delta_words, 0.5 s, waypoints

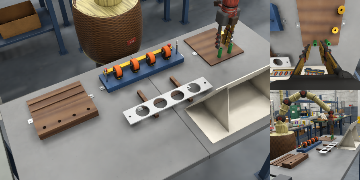R 355 899 1105, -1 100 0, 88 1 47, 34. Camera 992, -4 73 68, 100 5 0

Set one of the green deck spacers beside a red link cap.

R left 1 down 34 close 6
